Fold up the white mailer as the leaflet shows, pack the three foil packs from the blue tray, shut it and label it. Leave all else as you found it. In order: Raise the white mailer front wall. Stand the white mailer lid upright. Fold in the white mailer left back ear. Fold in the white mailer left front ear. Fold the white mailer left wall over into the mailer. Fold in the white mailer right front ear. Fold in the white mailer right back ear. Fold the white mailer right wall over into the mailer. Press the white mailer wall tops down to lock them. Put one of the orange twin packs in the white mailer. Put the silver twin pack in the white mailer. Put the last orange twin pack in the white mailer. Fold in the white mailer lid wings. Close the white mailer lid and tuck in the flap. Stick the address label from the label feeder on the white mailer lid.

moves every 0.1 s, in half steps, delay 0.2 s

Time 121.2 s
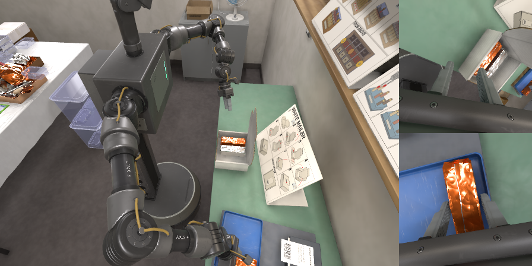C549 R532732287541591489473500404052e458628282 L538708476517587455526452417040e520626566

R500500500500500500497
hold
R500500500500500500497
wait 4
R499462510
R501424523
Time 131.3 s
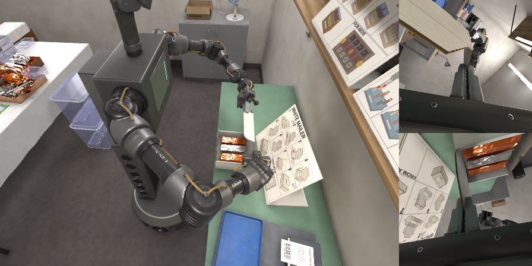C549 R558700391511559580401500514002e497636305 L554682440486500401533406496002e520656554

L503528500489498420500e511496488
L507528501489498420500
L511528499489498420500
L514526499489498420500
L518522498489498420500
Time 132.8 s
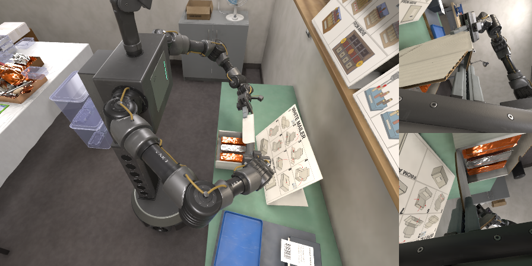C549 R558700391511559580401500514002e497636305 L555690439486501401460408505002e523656551

L499474501508498572500e493498510
L503474500506498571500e493502507
L503476500507498566518
L503486500503498544500
L501494501
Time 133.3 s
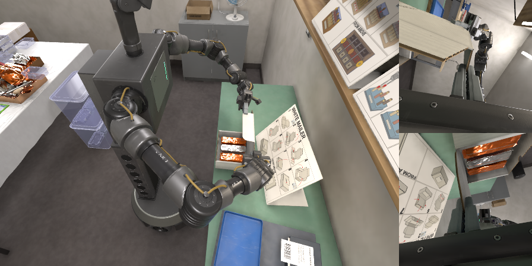C549 R558700391511559580401500514002e497636305 L554684440486500401521402497002e521655554

hold
L500498500
hold
hold
L505498539500500508506
L512494576504500520509
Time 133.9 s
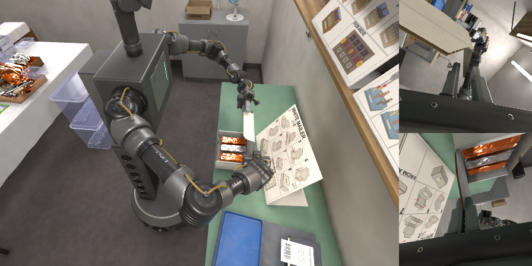C549 R558700391511559580401500514002e497636305 L555682440487500401534406496020e520656554

L517486588506500538500
L517480570505500554504
L521486549506500562500
L526494537507502563508
L533508530509502565500
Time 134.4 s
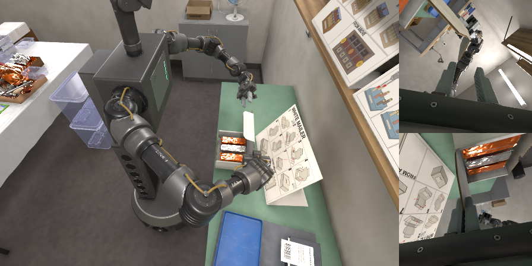C549 R558700391511559580401500514002e497636305 L558679456487499401560420493033e515653562

L537520525510500563504
L532530515517498556500
L520536508528494547500
L511548499541492535500
L504560498554490527504e523452499
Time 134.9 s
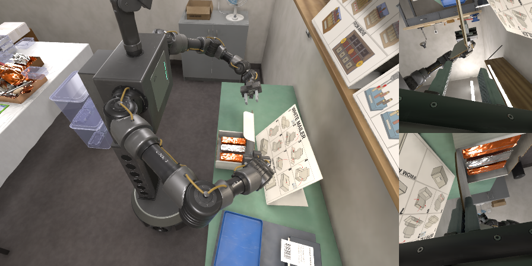C549 R558700391511559580401500514002e497636305 L566684462487504401592462487045e516654561

L503562497558490523500e529446492
L501558499559490521500
L500542492555492520500
L498524482545494516491
L493510448527496509500
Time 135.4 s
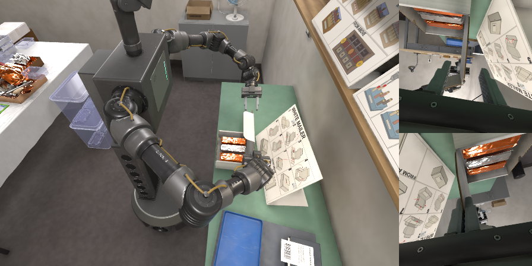C549 R558700391511559580401500514002e497636305 L567698461490545411599492485049e522644559

L489504420513498504460
L490500434503500500460
L496498472500500500500
hold
hold
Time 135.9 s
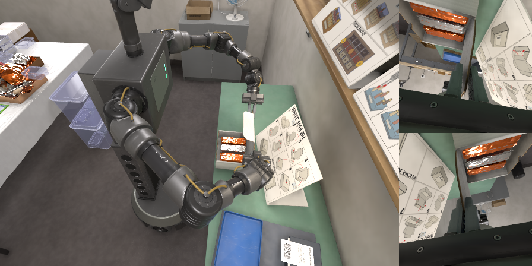C549 R558700391511559580401500513002e497636305 L566700449489559420599500487004e530641549

hold
hold
hold
hold
hold
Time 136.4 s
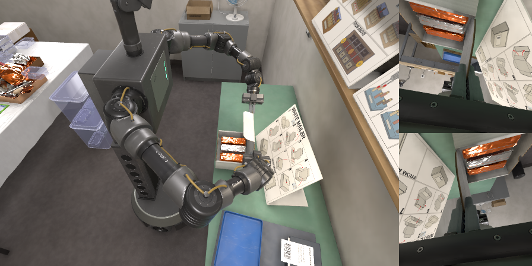C549 R558700391511559580401500513002e497636305 L566700449489559420599500487002e530641549

R499500499 L501498501
hold
hold
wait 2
Le496514502
Le493530499
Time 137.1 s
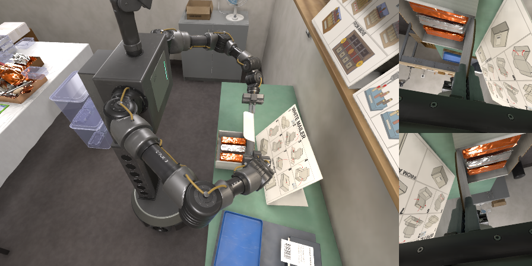C549 R558700391511559580401500514002e497636305 L566700449489559420599500487002e530641548

Le490542496
Le487546494
Le487548491
L499498501e487548488
Le489546485
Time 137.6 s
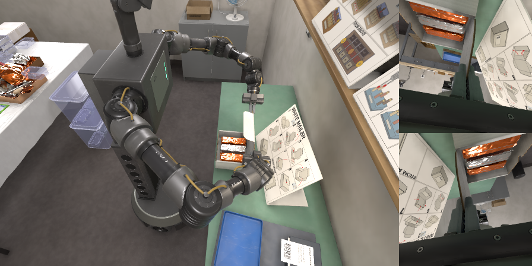C549 R558700391511558580401500514002e497636305 L566700449489559420599500487002e528648547

Le489544482
Le491538483
Re496522502
Re492542503
Re487550505
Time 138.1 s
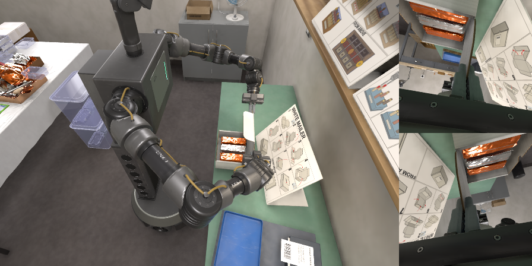C549 R558700391511558580401500514002e497636305 L566700449489559420599500487002e526659543

R500500497e490548508
Re493544510
R501500499500500500500e491548513
Re494548516
Re495548520
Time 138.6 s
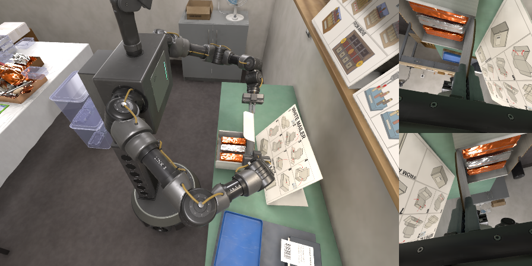C549 R558700391511559580401500513002e495647307 L566700449489559420599500487002e525660543

Re495546523
Re496546526
R497500500500506500500e489544517 L499498501499494499500
R494500500500526500500 L496500502500474500500
R490500502500546500500 L490498502500454500500
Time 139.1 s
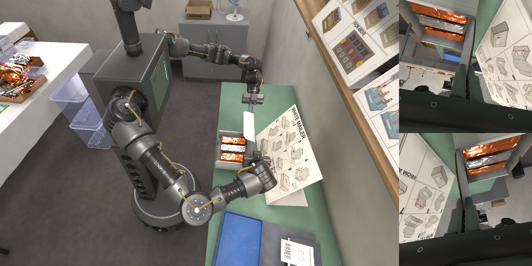C549 R558700391511559580401500513002e494659312 L566700449489559420599500487002e525660543

R486500503500558500500 L486498501500442500500
R487500505501562501500 L486498501500438500500
R489500506501562501500 L489498498499438501500
R492500506501562501500 L491498498499438501500
R493500507501560501500 L493500496499440501500
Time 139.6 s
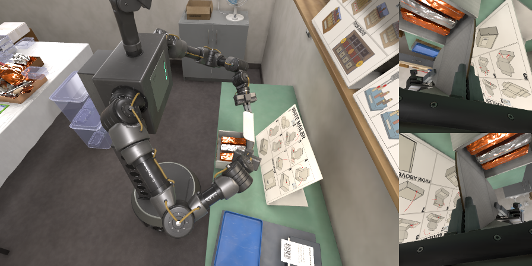C549 R556700391543559569415500553002e480671309 L563700449524559423596500529002e514669551

R493500507500562500500 L493500496499440501500
R495500509500560500500 L493500493500440500500
R495500509501562501500 L493500493500438500500
R496500510501560501500 L494500492499440501500
R498500511500558500500e527558601 L497500492500442500500e489566393
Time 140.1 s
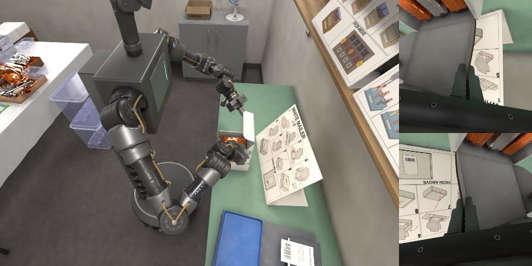C549 R554700393572558537454500589002e473681314 L561700447560559445567500574002e508679548

R501500511500552500500e501584636 L500500492500448500500e466584371
R500500508500548500500e492574628 L498500493500452500500
R497500506501536501500 L497500494499464501500
R500500503500520500500 L500500497500482500500
R501500499500492500500 L503500500500508500500
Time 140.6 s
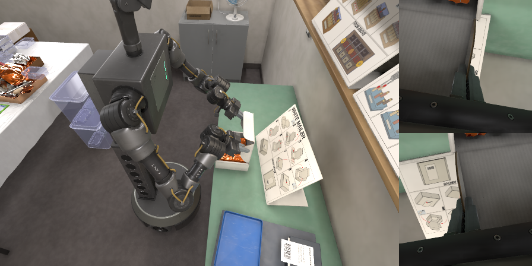C549 R554700396581559500499500600002e475697340 L560700445578558479526500596002e503695522

R503500494500460500500e496466418 L505500507500540500500e521462578
R501502490500438500500e492434366 L505500510500562500500e535424637
R502502489500432500500e488426365 L505500510500568500500e525416645
R504502490500432500500e478442402 L508502510500568500500
R504502490500432500500 L505500510500568500500
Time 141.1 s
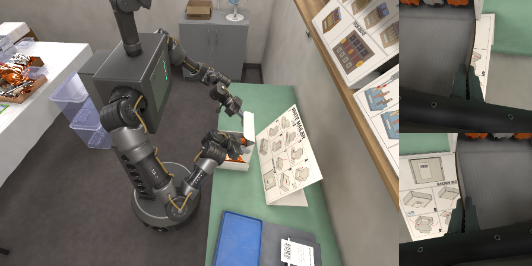C549 R554700395579559516480500598002e475692329 L561700446572559463545500589002e507689533

R502500491500446500516 L503500506500554500516
R501500496500470500500 L502500504500530500500
hold
hold
L497498500
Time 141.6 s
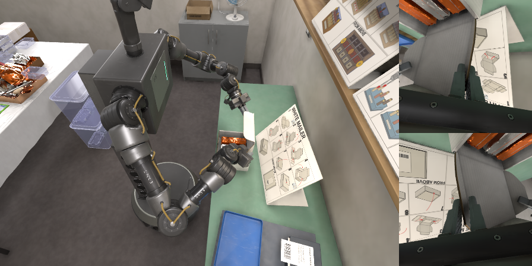C549 R555700392562559552436500577018e473681313 L563700448546559434582500557012e508677551

hold
hold
hold
hold
hold
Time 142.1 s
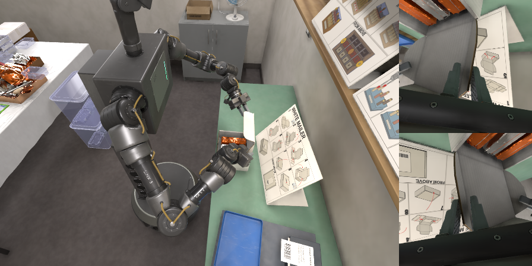C549 R555700392562559552436500577018e473681313 L562700448547559434582500558018e508676551

R466500472500498500506 L475500534500500500506
R441500446501494499513 L456500566499504499513
R449498443508482494500 L463498567490518496500
R483496460516466488513 L491496543481534491508
R520496469523454483500 L527496524473546489500
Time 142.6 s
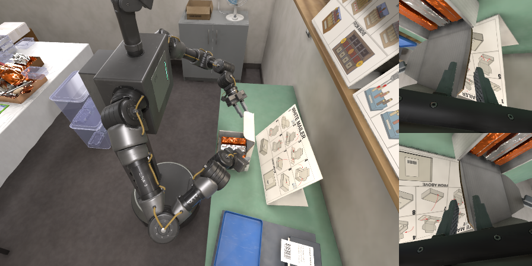C549 R548700386561558554434500575031e466679307 L557700456546558432583500556031e503675557

R544496475527448482508 L549496515470552489508
R556496480527446482500 L557496506470554489500
R553494489526446483509 L554494497471556490508
R546494509517448491500 L543494480481552494500
R541496526508454497500 L534494466493546499500
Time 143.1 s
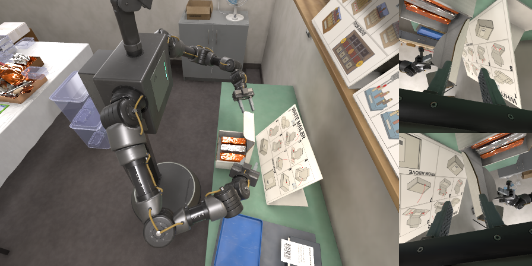C549 R555699379539536585409499542053e465675303 L565699461516536408598501518053e501672563

R530496538500466500500 L518496457500534500500
R514498538499480501500 L505498459501520501500
R496498540497486500500 L485500460501516501500
R486498542499484499500 L477496460500516500500
R485500543500482500500 L476498462501518499500
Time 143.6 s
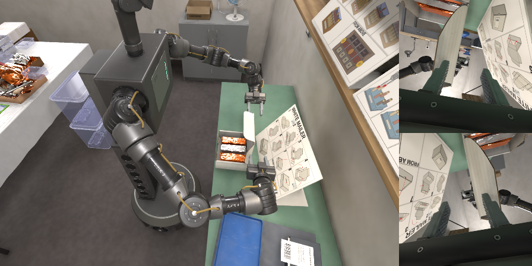C549 R562698386512530595401500512055e491665314 L571698452487530406599500487055e521664546

R488502543500484500500 L480500463500516500500
R494502546500488500500 L483502460500512500500
R496502545500494500479 L484502458500504500479
R495502541499504501500 L484504461501494499500
R494500533500516500460 L486502471500486500460
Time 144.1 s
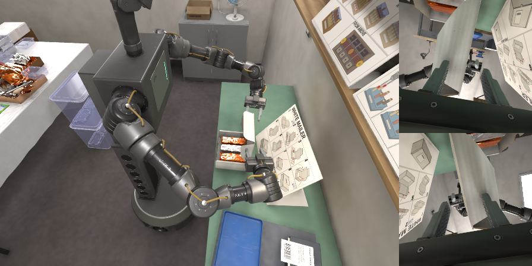C549 R559698396499530595400500499055e498663320 L565698443475530408596500474055e527662537

R494500522500522500460 L489500482500480500500
R495500509500522500460 L494498492500478500500
R499498501500514500500
R501498501501506499461 L497498497499494501497
R503500500
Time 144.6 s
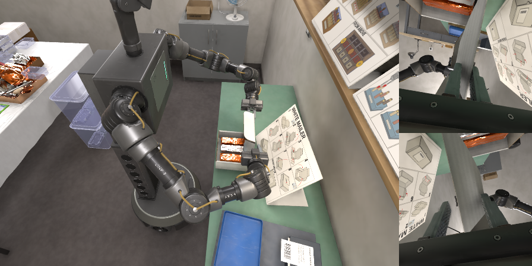C549 R558698402511531594401500512045e491671319 L563698438487531406599500486015e522669539

L501500499
hold
hold
R500500500
L500500500
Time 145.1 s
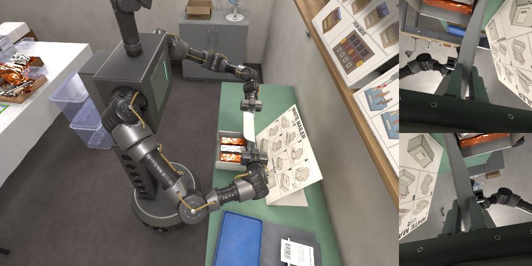C549 R559698402512530594401501513014e490673319 L563698438487530406599500487013e520670540

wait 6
R483504504498500485500 L485504502498500485500
R469510507496500469500 L470508503499500469500
R458514508494502462500 L461512505497500462500
R458514508495502461500 L461512505495498461500
R461516507495500461500 L463514505494498459500
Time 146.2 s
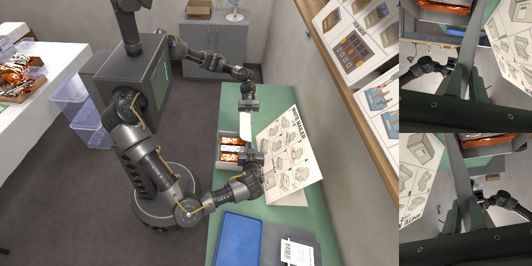C549 R555699403516530594402514513014e486675317 L559699438491531405598487487013e517672543

R464518507494500459500 L466516504494500459500
R465520506494500459500 L468518506495500461500
R465522506495500461500 L468522506495500461500
R465524506495500461500 L469524504495498461500
R468526506495502461500 L469526504495498461500
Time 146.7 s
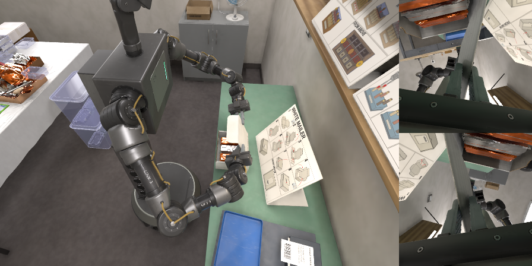C549 R546702404526528593411544512014e472681312 L551702439500528404589457488013e506678551

R471528506495502461500 L472526504495498461500
R472530504495500461500 L475528504495500458500
R475532504495500461500 L476530503494500459500
R478534504495500461500 L478532504495500461500
R478536504495500461500 L479534502495500461500
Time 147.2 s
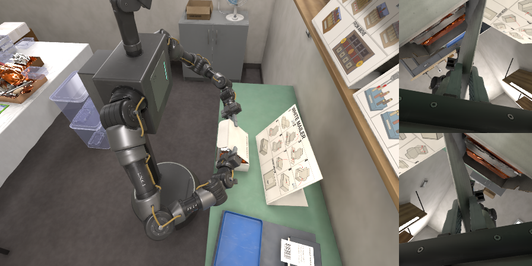C549 R538709405535521591433574509014e460686311 L543709440510521403566426491013e496683555

R483532504495500463500 L485532502495500463500
R489522503497502476500 L490522502496498478500
L497510500498498490500
hold
R500500500500500500500 L500500500
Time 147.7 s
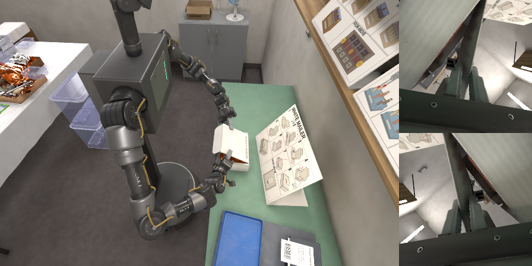C549 R534716406540514591456590506014e452690313 L538715441516514402544410494013e488687556

hold
L502500518499500501509
L507500552
L509498570505498510518
L504496561515496528500
L497490536522492544511
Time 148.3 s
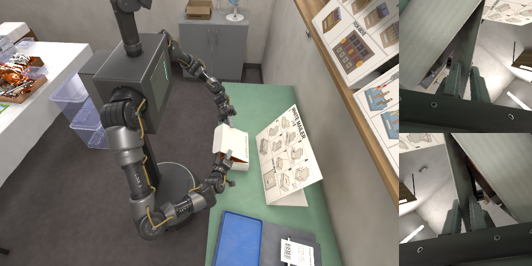C549 R534716406540513591457590506014e452690313 L539716447516514402544410494024e487686558

L492482520527490554500
L489474515528490558510
L487468515528490558500
L484468512530488557511
L481466509531490558500
